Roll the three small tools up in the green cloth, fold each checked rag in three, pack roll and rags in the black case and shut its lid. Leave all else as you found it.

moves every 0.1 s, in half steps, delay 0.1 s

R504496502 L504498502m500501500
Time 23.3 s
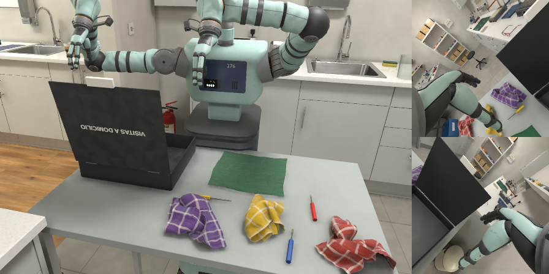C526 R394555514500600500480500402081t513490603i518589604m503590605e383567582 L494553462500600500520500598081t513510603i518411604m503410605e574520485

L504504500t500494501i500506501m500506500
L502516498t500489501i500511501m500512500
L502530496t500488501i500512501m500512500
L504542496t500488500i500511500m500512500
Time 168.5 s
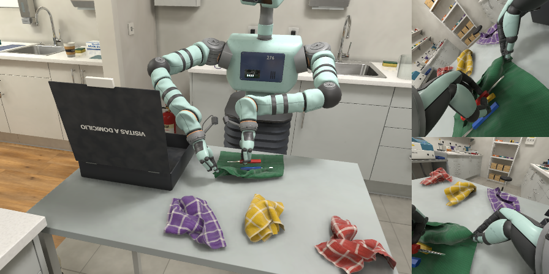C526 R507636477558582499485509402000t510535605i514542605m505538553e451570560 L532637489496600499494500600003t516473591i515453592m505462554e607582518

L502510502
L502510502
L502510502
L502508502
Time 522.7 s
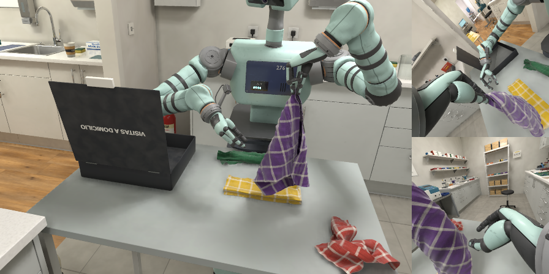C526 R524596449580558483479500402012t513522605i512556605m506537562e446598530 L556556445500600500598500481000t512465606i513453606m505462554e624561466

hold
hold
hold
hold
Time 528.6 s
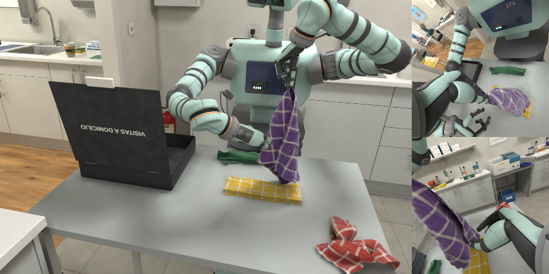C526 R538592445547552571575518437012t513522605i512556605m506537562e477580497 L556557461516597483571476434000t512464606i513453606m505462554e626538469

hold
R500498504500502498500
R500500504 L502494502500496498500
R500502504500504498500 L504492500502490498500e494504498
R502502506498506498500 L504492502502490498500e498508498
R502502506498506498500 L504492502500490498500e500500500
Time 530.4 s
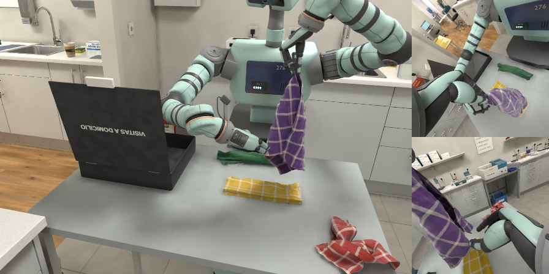C526 R538597446560550562565514426012t513522605i512556605m506537562e469588503 L559546460523597491588475459000t512464606i513453606m505462554e628532472

R500500504 L504488500500494500500
R502500504500502500500 L502490502500496500500
L502494502
hold
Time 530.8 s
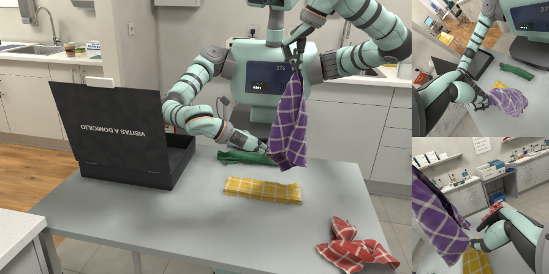C526 R538597447561550561564514424012t513522605i512556605m506537562e469589504 L559544460523597492589475463000t512464606i513453606m505462554e629531472

hold
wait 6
R506498502
R510500501
R516504497
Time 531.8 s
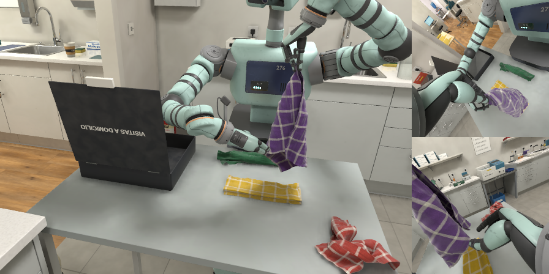C526 R539598447561550561564514424012t513522605i512556605m506537562e469589504 L559544459523597492589475463000t512464606i513453606m505462554e629531472

R522506495
R528506494
R533508492
R530506494
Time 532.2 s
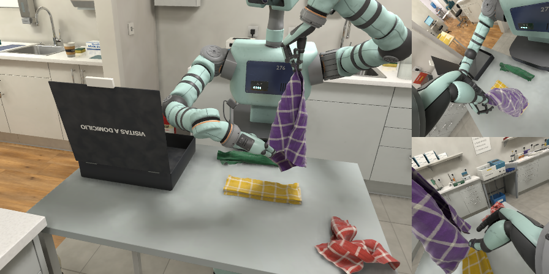C526 R544600445561550561564514425012t513522605i512556605m506537562e474590501 L559544459523597492589475463000t512464606i513453606m505462554e629531472

R524504495
R518504497
R512502499
R506500500
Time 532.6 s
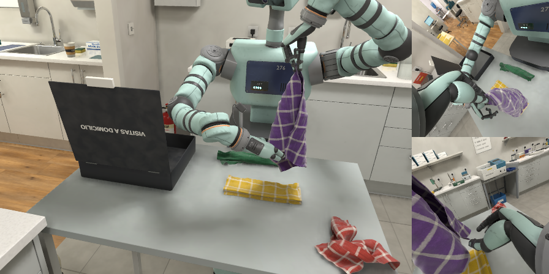C526 R549601443561550561564514425012t513522605i512556605m506537562e477590500 L559544459523597492589475463000t512464606i513453606m505462554e629531472

R502498502
hold
hold
R504500504500500498500
R506504506502500496500
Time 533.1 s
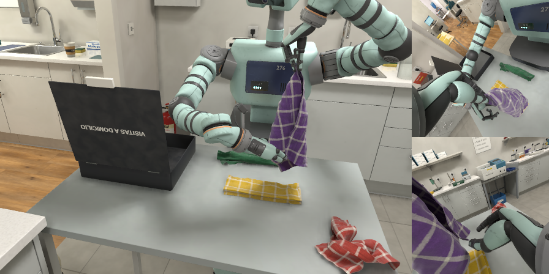C526 R549602443562549561564514424012t513522605i512556605m506537562e478590500 L559544459523597492589475463000t512464606i513453606m505462554e629531472

R510506509504498494500
R514510509504498492500
R515514513506498492500
R517516517508498492500
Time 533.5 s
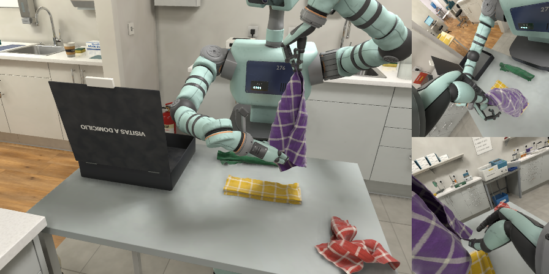C526 R552604444563544564566513426012t513522605i512556605m506537562e480594501 L559544459523597492589475463000t512464606i513453606m505462554e629531472

R519514519
R519510519
R517508519
R515504517
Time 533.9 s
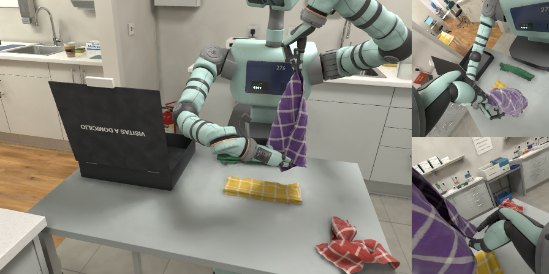C526 R556607448564541565566514427012t513522605i512556605m506537562e480597502 L559544459523597492589475463000t512464606i513453606m505462554e629531472

R511504513
R508502508
R504498506
hold
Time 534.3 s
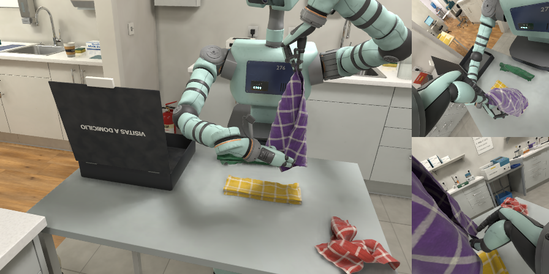C526 R558609450564541565566514427012t513522605i512556605m506537562e480599503 L559544459523597492589475463000t512464606i513453606m505462554e629531472

hold
R502498504t500505500i500497500
R504500506t500507500i500494500
R504500506i501494500
R504500504t500506500i501494500
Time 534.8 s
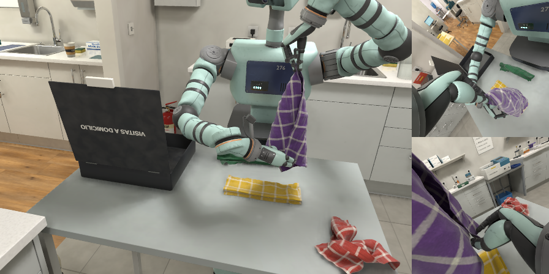C526 R559609451564541565566514427005t513527605i513553606m506537562e480599503 L559544459523597492589475463000t512464606i513453606m505462554e629531472

R506500504t500506500i501494500
Rt500506500i500494500
R502498502t500506499i501494499
Rt500506500i501494499
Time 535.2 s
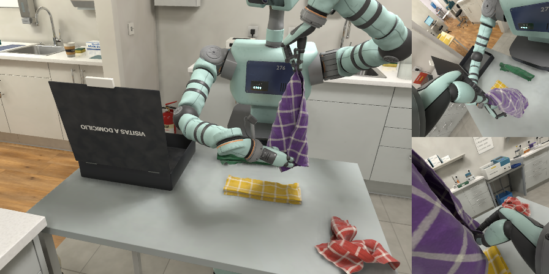C526 R560610451564541565566514427000t513533605i513546606m506537562e481599503 L559544459523597492589475463000t512464606i513453606m505462554e629531472

Rt500507499i501494498
R500496502t500507499
hold
Rt501510497i502490497m500500499
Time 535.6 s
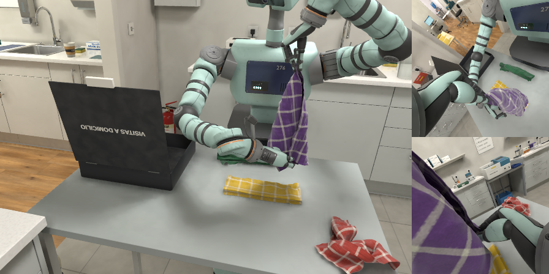C526 R560610451564541565566514427000t512535606i514546606m506537562e481599503 L559544459523597492589475463000t512464606i513453606m505462554e629531472

Rt501512496i502489496m500500497
hold
Rm500500497
Rm500500497
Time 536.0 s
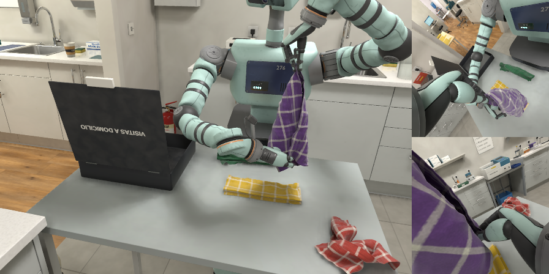C526 R560609451564541565566514427000t513537605i514545606m506537559e481599503 L559544459523597492589475463000t512464606i513453606m505462554e629531472

hold
Rm500500497
hold
Rm500500498
Rm500500498
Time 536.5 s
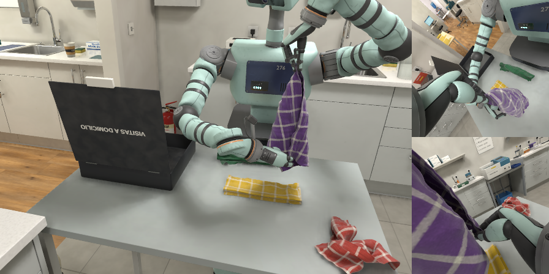C526 R560609451564541565566514427000t513537605i514545606m506537555e481599503 L559544459523597492589475463000t512464606i513453606m505462554e629531472

hold
hold
hold
hold
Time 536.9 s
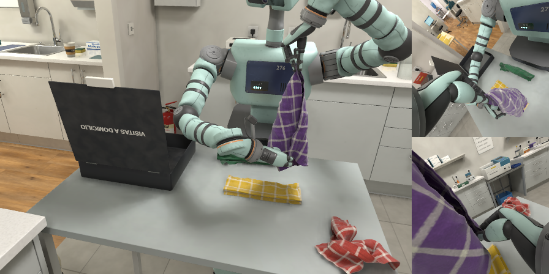C526 R560609451564541565566514427000t513537605i514545606m506537554e481599503 L559544459523597492589475463000t512464606i513453606m505462554e629531472

hold
hold
hold
hold
hold
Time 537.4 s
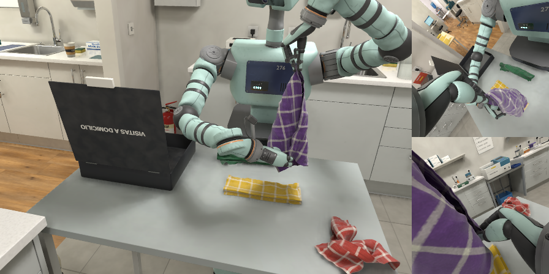C526 R560609451564541565566514427000t513537605i514545606m506537554e481599503 L559544459523597492589475463000t512464606i513453606m505462554e629531472

hold
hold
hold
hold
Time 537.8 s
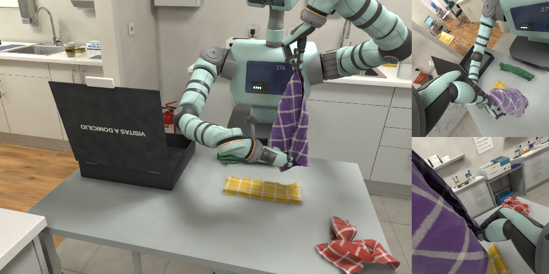C526 R560609451564541565566514427000t513537605i514545606m506537554e481599503 L559544459523597492589475463000t512464606i513453606m505462554e629531472

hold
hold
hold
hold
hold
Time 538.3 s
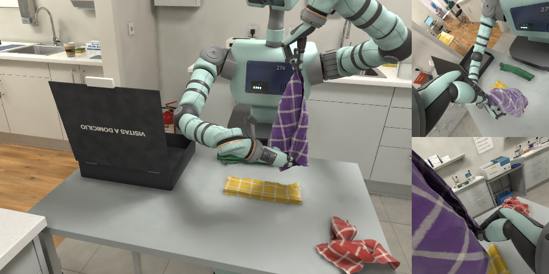C526 R560609451564541565566514427000t513537605i514545606m506537554e481599503 L559544459523597492589475463000t512464606i513453606m505462554e629531472

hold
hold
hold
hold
